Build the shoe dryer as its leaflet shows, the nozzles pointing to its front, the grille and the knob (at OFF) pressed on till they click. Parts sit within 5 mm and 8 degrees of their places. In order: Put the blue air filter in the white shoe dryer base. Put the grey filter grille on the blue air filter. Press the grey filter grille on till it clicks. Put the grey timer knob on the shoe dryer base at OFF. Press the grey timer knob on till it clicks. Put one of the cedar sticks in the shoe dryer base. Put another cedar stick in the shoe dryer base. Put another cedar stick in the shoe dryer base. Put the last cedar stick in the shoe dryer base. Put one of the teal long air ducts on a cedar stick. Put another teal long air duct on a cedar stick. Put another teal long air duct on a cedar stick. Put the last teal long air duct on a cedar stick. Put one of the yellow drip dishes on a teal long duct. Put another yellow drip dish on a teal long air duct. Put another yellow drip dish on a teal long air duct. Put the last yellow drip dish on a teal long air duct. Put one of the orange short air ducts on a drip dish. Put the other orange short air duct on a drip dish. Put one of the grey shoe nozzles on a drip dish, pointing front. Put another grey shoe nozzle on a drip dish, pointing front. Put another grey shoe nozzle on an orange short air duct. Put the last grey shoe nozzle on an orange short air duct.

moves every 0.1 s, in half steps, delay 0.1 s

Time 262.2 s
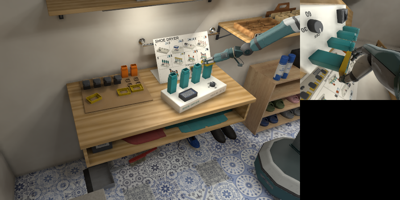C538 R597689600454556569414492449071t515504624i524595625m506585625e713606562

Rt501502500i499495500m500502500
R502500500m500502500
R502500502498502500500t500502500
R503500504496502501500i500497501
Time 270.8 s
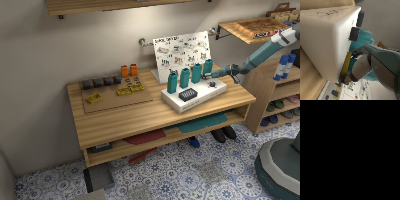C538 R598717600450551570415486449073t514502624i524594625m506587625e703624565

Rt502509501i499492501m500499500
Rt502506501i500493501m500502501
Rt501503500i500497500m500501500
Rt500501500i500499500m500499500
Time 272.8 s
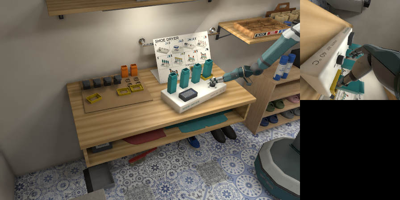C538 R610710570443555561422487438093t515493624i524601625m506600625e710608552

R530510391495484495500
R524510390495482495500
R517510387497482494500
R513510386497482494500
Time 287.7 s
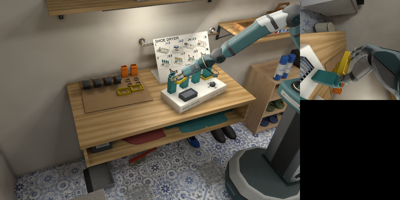C538 R550681536454572552420492441074t516502624i524594625m506588625e665590523

B440499517
Rt500505500 B445499515
Rt500507501i500493501m500499500 B452499514
Rt500509501i500492501 B459499512
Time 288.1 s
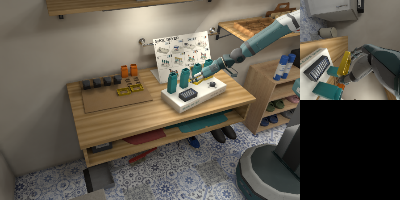C538 R570681535452572550423492437075t516501624i524594625m506589625e683590527

B467499509
Rt501511500i499491500m500498500 B475499506
Rt501514500i499489500m500497499 B484500503
Rm500497499
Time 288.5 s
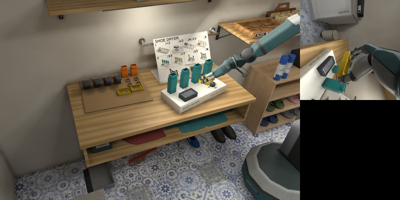C538 R582681535450572549424492435073t515503625i524594625m506587625e697590530

Rt501510500i499491501m500499500
Rt501507501i499492501m500502501
Rt501505500i499493501m500503501
Rt501504500m500503500
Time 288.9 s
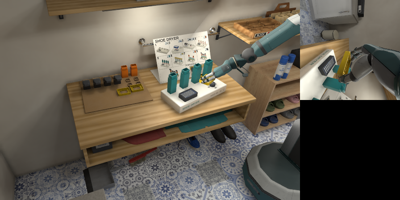C538 R582681536451572549424492435073t515503625i524594625m506587625e699590531

Rt501504500i499494501
hold
Rt500504500m500501500
Rt500506500i500493500m500499500
Rt500508500
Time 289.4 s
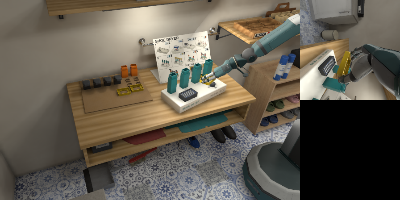C538 R582681535450572549424492435075t516501624i524594625m506589625e699590531

R500500502
R499500516500502500500t501506501i499495501m500501500
R496498535502506502500t501504501
R492498560502508502500i499495500
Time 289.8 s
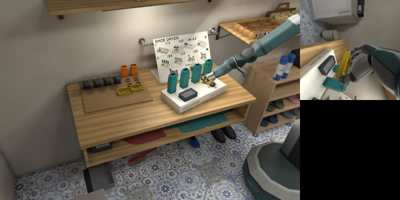C538 R582681538451572550424492436074t516502624i524594625m506588625e699590532

R490498581502512502500t500504500
R488498595503514504500t500508500i500493500m500499500
R489498601505514503500t500511500i500492501m500498500
R490498603505514503500t500508501i500494501m500499500
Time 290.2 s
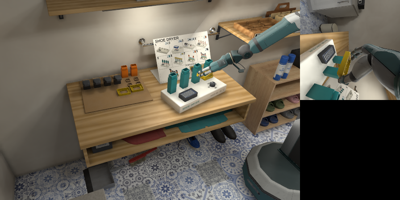C538 R580680555454570555418492443074t516502624i524593625m506588625e697592538

R488496604505514503500t501506501i499494501
R488498604503514504500t501504501i499494501m500501500
R491500599503514504500t501504500i499495500m500502500
R495518574503510504500t500505500i499494500m500501500
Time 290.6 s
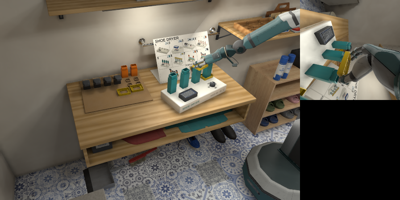C538 R578680577459567562413491452074t516502625i524594625m506588625e694595545

R497538543502506502500t500510500i499492501m500498500
R499544516
R499536506t501507501i500493501m500499500
R500520502t501505500i500494500m500501500
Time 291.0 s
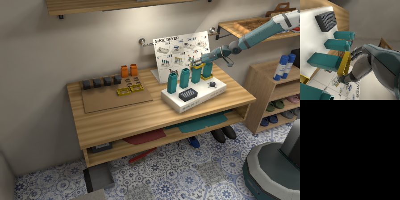C538 R577686585461566564411491455073t515502624i524594625m506587625e691599548

Rt501504500m500502500
Rt500504500i499495500m500502500
Rt500504501m500502500
Rt500504501i500496501
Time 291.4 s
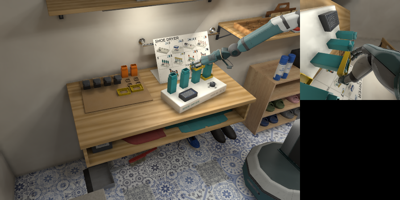C538 R577689585461566564411491455075t516501624i524593625m506589625e689600548

R494500501494502489500
R490498502488504478500t500505500
R492500501488504478500t500509500i499493500m500498500
R496502501493502485500t501513500i499491501m500496500
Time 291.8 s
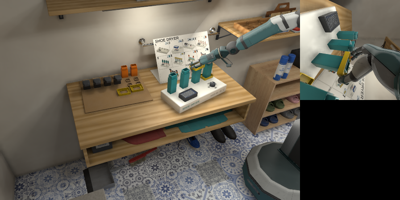C538 R576689586467572561410496457076t515501624i524594625m506590625e689601548

R502502500t501514501i499490501m500495500
R506502497t501510501i499492501m500498500
R508502497500500502500t501506500i499492500m500501500
R506502499501500504500t501504500i499493500m500503500
